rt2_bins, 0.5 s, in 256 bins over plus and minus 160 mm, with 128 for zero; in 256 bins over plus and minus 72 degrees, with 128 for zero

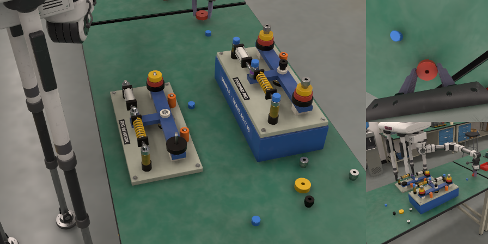R 822 197 835, 0 0 -100, -69 73 0, 49. Base. Camera -87 -1272 1837, 36 65 -67, 87 -49 -1

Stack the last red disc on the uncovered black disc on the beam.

0 76 58 145 128 128 113 231 128 128 128
